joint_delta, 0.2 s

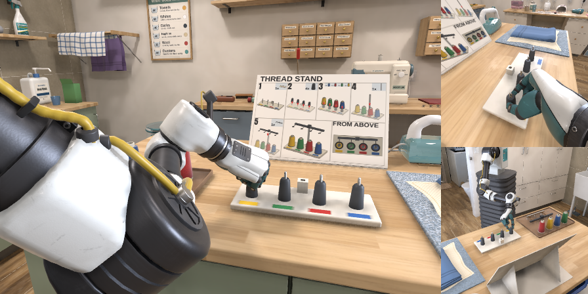R joints 6 37 83 -12 -77 128, 437 -613 59, 53 -24 -81, -42 -91 0, 9, tips 15 29 124, 15 61 126, 6 45 63, -10 42 56, -22 42 51. Torso joints 436. Base. Camera -147 -407 317, 94 -22 -28, -23 -97 -2

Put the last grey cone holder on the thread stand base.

R500499499499501500491t502512497i502487496m500500500r500501500l501500500 B500500500
